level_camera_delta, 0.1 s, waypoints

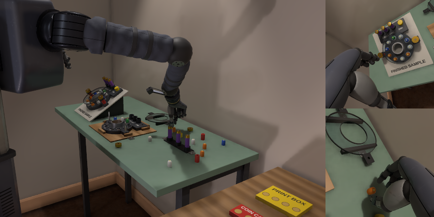R 58 482 1365, 0 100 0, 36 0 93, 14, tips 15 26 124, 16 68 125, 6 43 74, -10 40 66, -21 39 59. L -518 253 1527, 0 100 0, -66 1 -75, 96, tips 15 12 123, 21 -106 124, 4 -106 125, -13 -107 122, -28 -104 102. Base. Camera 526, 0 29 96, 100 -1 0

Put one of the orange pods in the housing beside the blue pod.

R501511500500500500501t500500500i500501500m500500499r500500500l501500500 L501499499 B500500500
